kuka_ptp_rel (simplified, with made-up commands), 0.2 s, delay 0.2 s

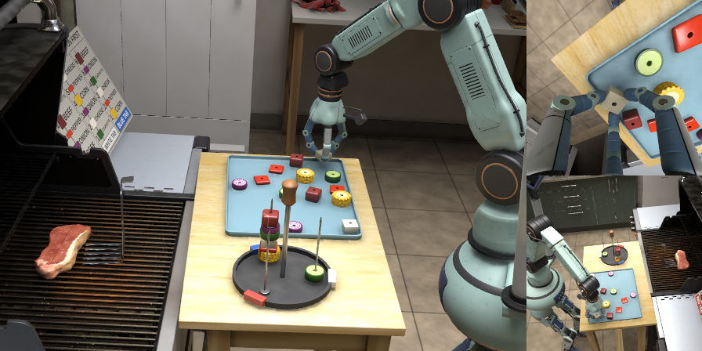R joints 22 20 105 4 48 -75, 428 -177 991, 0 0 -100, 64 77 0, 31, tips 0 -22 146, 22 12 146, -21 11 146. Torso joints 281. Base. Camera 18 1499 1832, 28 -83 -47, -94 -35 6

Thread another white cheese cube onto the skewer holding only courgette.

PTP_REL {A1 -3.72, A2 -4.53, A3 2.53, A4 -0.36, A5 1.65, A6 6.31}
GRIP(16.4)
